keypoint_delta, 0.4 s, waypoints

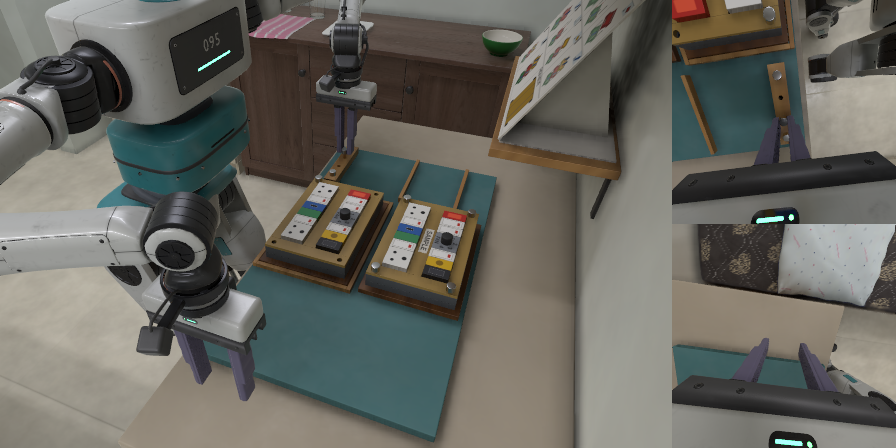R -149 558 349, 0 100 0, -93 0 37, 56. L 22 595 1005, 0 100 1, -93 0 36, 14. Base. Camera 658, 0 64 77, 100 0 0

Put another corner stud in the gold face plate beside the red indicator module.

R501500500500501500500501500 L509470460515500495489500505 B500500500
